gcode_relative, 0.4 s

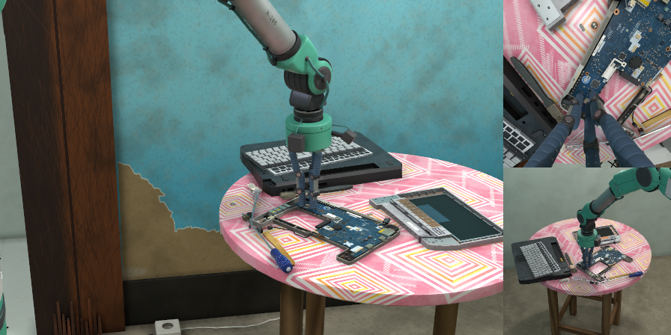R 793 442 25, 5 0 -100, 35 -94 2, 16. Camera 347 -1217 821, 17 91 -39, 98 -18 1

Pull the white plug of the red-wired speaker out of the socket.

G91 G1 X-1.8 Y-0.2 Z3.5 A0.0 B0.1 C0.5 S16.0
